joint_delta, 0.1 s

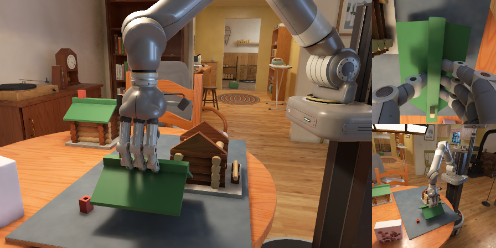R joints -9 40 18 89 -29 61 -61, 627 239 152, 1 3 -100, 24 97 3, 18, tips 0 -22 175, 30 19 178, 0 19 178, -30 19 178. Torso joints 731. Base. Camera 566 832 404, -6 -96 -27, -100 5 2

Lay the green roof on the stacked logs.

R513445509501499564464485t500525489i500487495m500487495r500487495 B500500500
